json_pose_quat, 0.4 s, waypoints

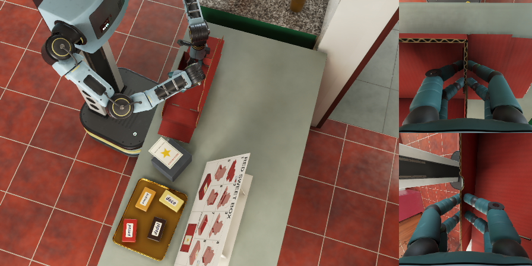R 363 -15 58, -48 4 -87, 87 17 -47, 0, tips 18 -9 130, 19 3 129, -19 4 129, -19 -8 131. L 397 149 17, -1 0 -100, -16 99 0, 0, tips 18 6 130, 19 -7 131, -19 -6 130, -19 9 130. Base. Camera 834 -701 1685, -16 31 -94, 89 45 0
{"right": {"position": [0.363, -0.015, 0.058], "rotation": [0.204, -0.628, -0.736, 0.146], "gripper": 0.000, "thumb": [0.018, -0.009, 0.130], "index": [0.019, 0.003, 0.129], "middle": [-0.019, 0.004, 0.129], "ring": [-0.019, -0.008, 0.131]}, "left": {"position": [0.397, 0.149, 0.017], "rotation": [0.004, 0.080, -0.997, 0.001], "gripper": 0.000, "thumb": [0.018, 0.006, 0.130], "index": [0.019, -0.007, 0.131], "middle": [-0.019, -0.006, 0.130], "ring": [-0.019, 0.009, 0.130]}, "base": [0.000, 0.000, 0.000]}

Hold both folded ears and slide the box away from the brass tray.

{"right": {"position": [0.361, -0.016, 0.053], "rotation": [0.204, -0.629, -0.735, 0.151], "thumb": [0.018, 0.015, 0.115], "index": [0.019, -0.014, 0.121], "middle": [-0.019, -0.015, 0.120], "ring": [-0.019, 0.027, 0.103]}, "left": {"rotation": [0.048, 0.080, -0.996, 0.003], "thumb": [0.019, -0.002, 0.127], "index": [0.019, 0.006, 0.125], "middle": [-0.019, 0.006, 0.125], "ring": [-0.019, -0.002, 0.125]}}
